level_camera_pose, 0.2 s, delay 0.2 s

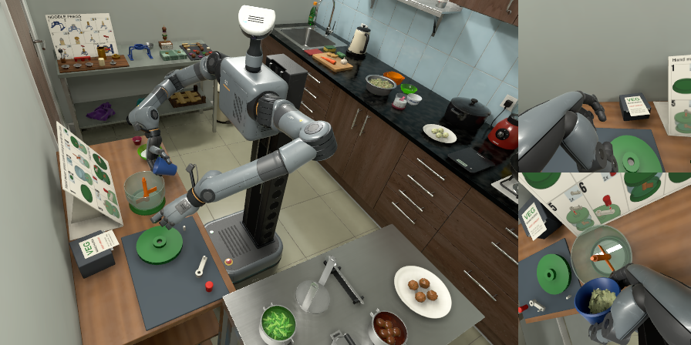R -286 919 1021, 72 35 -60, -45 89 -3, 53, tips 16 10 123, 27 81 124, 6 79 124, -14 43 56. L -210 865 712, -38 88 30, 62 0 78, 21, tips 17 -20 107, 26 -72 109, 6 -44 75, -13 -40 66. Base. Camera 1892, 8 66 75, 99 -12 0
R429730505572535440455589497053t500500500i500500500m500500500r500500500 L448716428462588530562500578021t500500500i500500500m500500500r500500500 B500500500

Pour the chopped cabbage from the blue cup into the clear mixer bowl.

R429729502570518431480598506038t501516499i499492499m500491498 Lt500499501
